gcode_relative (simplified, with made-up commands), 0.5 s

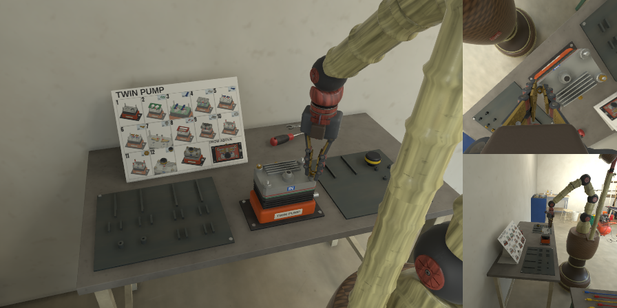R 452 79 974, 0 0 -100, 52 85 0, 13. Base. Camera -275 417 1582, 80 -12 -59, -15 -99 0

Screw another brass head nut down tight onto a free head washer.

G91 G1 X1.7 Y1.3 Z0.6 A-0.1 B0.0 C-18.4 S7.0
